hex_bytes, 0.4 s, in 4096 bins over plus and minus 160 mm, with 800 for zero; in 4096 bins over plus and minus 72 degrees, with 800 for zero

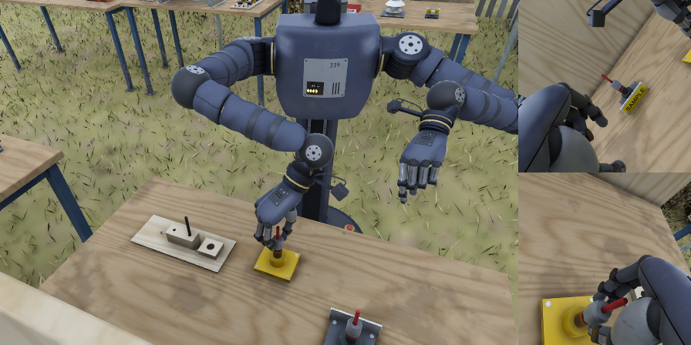R 15 616 508, 0 100 0, -86 0 -52, 19, tips 15 30 124, 24 65 126, 6 62 125, -10 43 56, -22 41 51. L 299 521 547, -5 93 -36, 64 31 70, 28, tips 15 -17 125, 15 -76 125, 6 -43 74, -10 -40 66, -21 -39 59. Base. Camera 705, -3 64 77, 100 4 0

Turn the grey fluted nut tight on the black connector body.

8048078007FE80B793BE87DF75A820811888818801855814800800800800800800800800800800800800B5F800800800800800800800800800800800800800800800800800800
